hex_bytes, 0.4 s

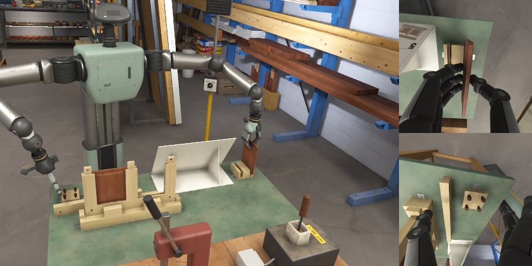R -588 900 1220, 22 96 15, -57 0 82, 126, tips 0 -75 145, 23 103 129, 0 74 146, -23 103 129. L 350 845 1615, 0 100 0, 94 0 35, 8, tips 0 15 144, 23 -11 147, 0 -11 146, -23 -11 147. Base. Camera 1033, 3 44 90, 100 -7 0

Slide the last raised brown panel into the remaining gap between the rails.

7FE8057FE80080080000080080080080080080080080080080080080068A6E04EF8107B190BFFF800800800800800800800800800800800800800800800
